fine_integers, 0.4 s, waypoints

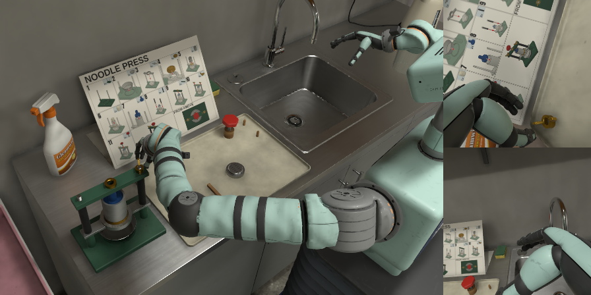R 396 -273 344, 34 73 -60, 92 -40 3, 81, tips 13 -10 103, 18 89 104, 3 90 105. L 631 295 69, 13 30 -94, -92 39 -1, 33, tips 12 -16 104, 17 -62 105, 3 -62 105. Base. Camera -88 760 996, 47 -53 -71, -69 -72 8
39646,-27312,34376,-20443,-13568,-10466,8060,1261,-1034,10330,1783,8898,10428,339,8962,10528,63082,29549,6859,-15751,23732,2551,3330,1247,-1639,10430,1745,-6235,10510,346,-6224,10491,0,0,0

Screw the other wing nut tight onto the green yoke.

39644,-27333,34374,-20435,-13565,-10469,8060,1258,-1031,10331,1785,8896,10429,337,8960,10529,63079,29544,4535,-15770,23819,2693,3341,1266,-1691,10426,1745,-6135,10510,346,-6124,10491,-8,0,-2
